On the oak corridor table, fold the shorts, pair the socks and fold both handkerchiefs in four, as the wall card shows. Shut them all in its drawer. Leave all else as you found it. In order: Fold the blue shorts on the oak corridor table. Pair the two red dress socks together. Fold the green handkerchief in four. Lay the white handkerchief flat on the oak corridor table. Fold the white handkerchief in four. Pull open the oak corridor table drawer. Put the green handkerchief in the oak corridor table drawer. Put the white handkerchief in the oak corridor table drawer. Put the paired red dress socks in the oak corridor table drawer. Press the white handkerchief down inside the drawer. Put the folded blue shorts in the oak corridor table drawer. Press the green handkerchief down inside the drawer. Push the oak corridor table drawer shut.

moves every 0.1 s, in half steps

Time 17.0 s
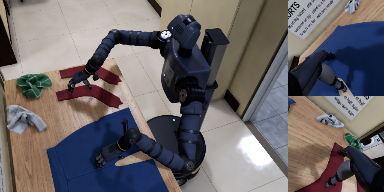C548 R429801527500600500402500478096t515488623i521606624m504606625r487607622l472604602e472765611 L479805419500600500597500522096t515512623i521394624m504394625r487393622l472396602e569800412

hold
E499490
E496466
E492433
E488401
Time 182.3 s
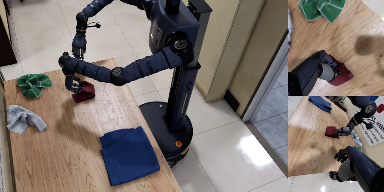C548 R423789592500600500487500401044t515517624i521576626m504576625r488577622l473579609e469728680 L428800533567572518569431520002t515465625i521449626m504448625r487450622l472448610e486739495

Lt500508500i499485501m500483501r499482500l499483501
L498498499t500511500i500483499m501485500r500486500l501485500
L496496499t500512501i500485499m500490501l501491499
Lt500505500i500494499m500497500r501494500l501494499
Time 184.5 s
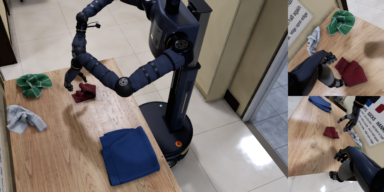C548 R423789592500600500487500401044t515517624i521576626m504576625r488577622l473579609e469728680 L427785524532595508592467523070t515496624i521411625m504411625r488411622l473408608e494734473

L539488466494504528500
L538494468496506522500
L536500467496508516500
L537502465498510512500
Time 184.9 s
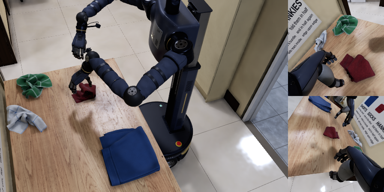C548 R423789592500600500487500401044t515517624i521576626m504576625r488577622l473579609e469728680 L435784516516599503597483519070t515496624i521411625m504411625r488411622l473408608e504735460

L539506461498510512500e553500452
L540508458499510513500e557496452
L542510458500510511500
L543514457498510510500
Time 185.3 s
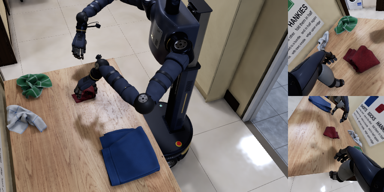C548 R423789592500600500487500401044t515517624i521576626m504576625r488577622l473579609e469728680 L443786508508600502599492512070t515496624i521411625m504411625r488411622l473408608e516735450

L540516458498510510500
L539518461498510510500
L532516467499508508500
L524512477500504504500
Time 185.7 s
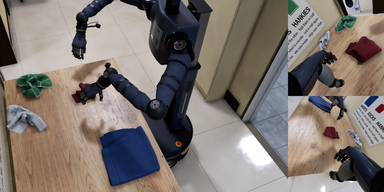C548 R423789592500600500487500401044t515517624i521576626m504576625r488577622l473579609e469728680 L450789500501600500600499505070t515496624i521411625m504411625r488411622l473408608e530736443

L514508486501502503500
hold
hold
L500500500
hold
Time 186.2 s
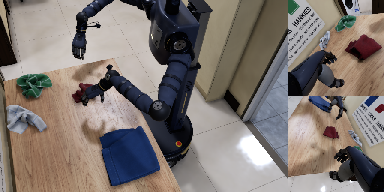C548 R423789592500600500487500401044t515517624i521576626m504576625r488577622l473579609e469728680 L451790499500600500600500505070t515496624i521411625m504411625r488411622l473408608e533736442

R503498493498504499500t500494500i500506500m500506500r500506500l500506500 L500498489500502500500
R508494484497512501500 L500494472500506500500
R513490473497520501500 L500492455500508500500
R516488463497526501500 L500490444500512500500
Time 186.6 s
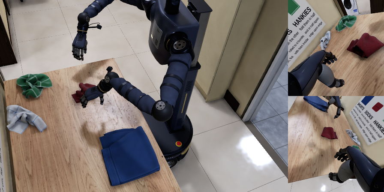C548 R424788589500600499479499402055t515512624i521582626m504582625r488582622l473585609e469728680 L451789493500600500600500501070t515496624i521411625m504411625r488411622l473408608e536734440

R521490457497530503500 L498490439500514500500
R521492457497534503500 L496490438500514500500
R519492456495534502500 L497490443500514500500e528474487
R520494454495532502500 L499490448499514502500
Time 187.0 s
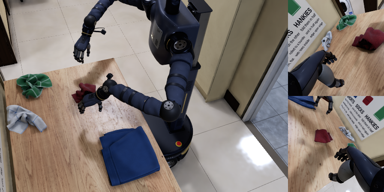C548 R428786580497600497457496410056t515512624i521582626m504582625r488583622l473585609e467729678 L451787481500600500600500491070t515496624i521411625m504411625r488411622l473408608e543729437

R520496454495532502500e482516474 L499492452499514502500
R521496452497534503500e478520468 L499492459500516500500
R521498452497534503500 L499494465500516500500
R521498452495532502500 L499496470500514500500
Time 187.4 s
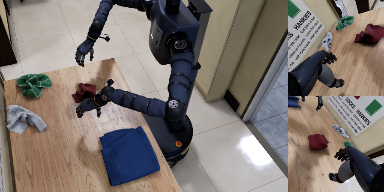C548 R433785570494600495437493423056t515512624i521582626m504582625r488583622l473585609e463734671 L450785472500600500598500479070t515496624i521411625m504411625r488411622l473408608e547726435

R521500452495532502500 L500496478500514500500
R523500451497534503500 L501496487500512500500
R523502447497534503500 L500498494500510500500
R524504439496532505500
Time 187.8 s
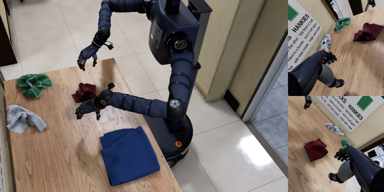C548 R437785559491599493420489441056t515512624i521582626m504582625r488583622l473585609e458742658 L450785468500600500596500471070t515496624i521411625m504411625r488411622l473408608e548725435

R524508432497532507500e478540401
R526512428497532507500e483538390
R525516430497532507500
R524520432498530506500
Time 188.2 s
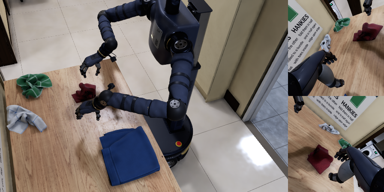C548 R442787544485599494409483462056t515512624i521582626m504582625r488583622l473585609e455751636 L450785468500600500595500470070t515496624i521411625m504411625r488411622l473408608e548725435

R519522441499530508500
R512526453499532508500
R506530468498528506500
R501540486499518504500e514518469
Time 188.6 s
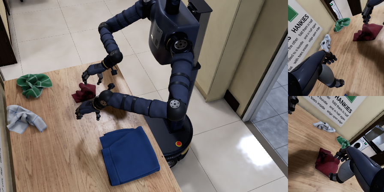C548 R445793534479598496404479483056t515512624i521582626m504582625r488583622l473585609e458759618 L450785468500600500595500470070t515496624i521411625m504411625r488411622l473408608e548725435

R495548496
R494554498
R496552500
R496540500
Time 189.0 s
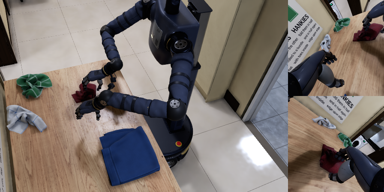C548 R443804533478597497403478487056t515512624i521582626m504582625r488583622l473585609e461762617 L450785468500600500595500470070t515496624i521411625m504411625r488411622l473408608e548725435

R497526501
hold
L500500500
hold
Rm501500500
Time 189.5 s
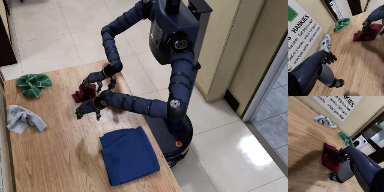C548 R443806533478597497404477486056t515512624i521582625m504582625r488583622l473585609e462763618 L450785468500600500595500470070t515496624i521411625m504411625r488411622l473408608e548725435

R499506502500502500500
L497500501
Rt501499501
Rt501504501i500496500m500496500r500496500l500497500
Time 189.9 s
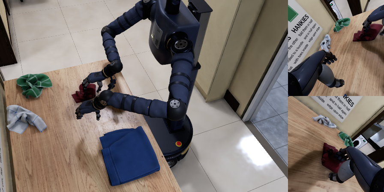C548 R443806533477597496404477487056t515512624i521582625m505582625r488583622l473585609e462764618 L450785468500600500595500470070t515496624i521411625m504411625r488411622l473408608e548725435

R497506501t501505500i500495500m500495500r500495500l500496500
R493506502i500495500r500495500
R491506501t500504500i500495500m500495500r500495500l500496500
Rt500504500i500495500m499495500r500495500l500496500 L500500500
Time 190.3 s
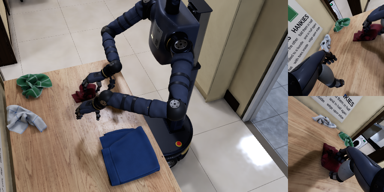C548 R442806533477597496404477487046t515516624i521577625m504577625r488576622l473579609e462764618 L450785468500600500595500470070t515496624i521411625m504411625r488411622l473408608e548725435

R495504502t500504500i500495500m499495500r500495500
R493504502t500504500i500495500m500495500r500495500l500496500
R493504502t500504500i500495500m500495500r500495500
R496504500t500504500i500494500m500495500r500495500l500496500
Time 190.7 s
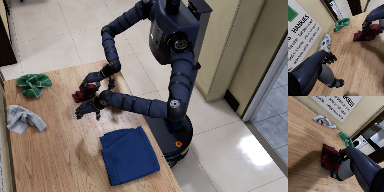C548 R441806533477597496404476487037t515521625i521573626m504572625r488570622l473575609e461763618 L450785468500600500595500470070t515496624i521411625m504411625r488411622l473408608e548725435

R496504500t500505500i500494500m500495500r500495500l500496500
R494504500t500505500i500494500m500495500r500495500l500496500
R493506502t500505500i500494500m500495500r500495500l500496500e494492500
R495506502t500505500i500494500m500495500r500495500l500495500e496494500
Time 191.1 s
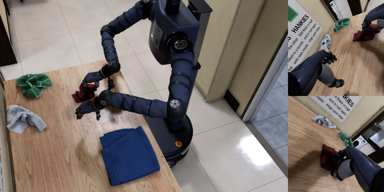C548 R440806533477597496404476487027t515525625i522567626m504567625r488563622l473570609e461762618 L450785468500600500595500470070t515496624i521411625m504411625r488411622l473408608e548725435

R495506502t500505500i500493500m500495500r500495500l500495500
R496506500t500506500i499493500m500495500r500495500l500495500
R496506500t500506499i499492499m500494499r500495500l500494500
R495508502t500507499i500491499m500494499r500494500l500494500
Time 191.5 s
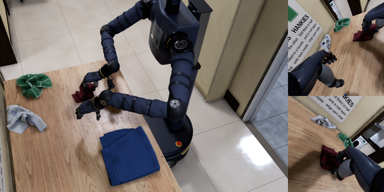C548 R439805532477597496404476487019t515528625i521562626m504562626r488557622l473563610e460762617 L450785468500600500595500470070t515496624i521411625m504411625r488411622l473408608e548725435

R496508500t500508499i500496499m500494499r500494500l500494500
R496508500t501502500m500494500r500494500l500494500
R496508500m500494500r500494499l500494500
R493508502t501502499m500494499r500494499l500494500
